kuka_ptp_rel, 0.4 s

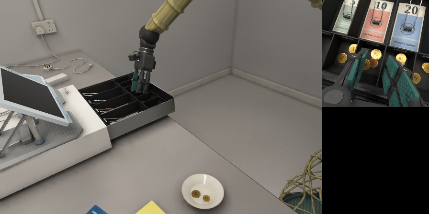R joints 132 -3 -7 86 50 -47 101, 893 -153 85, 18 44 -88, 69 -69 -20, 40. Torso joints 528. Camera 597 674 527, 21 -82 -53, -98 -20 -8

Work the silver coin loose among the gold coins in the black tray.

PTP_REL {A1 -0.03, A2 2.80, A3 2.20, A4 1.12, A5 2.14, A6 2.95, A7 -3.61}
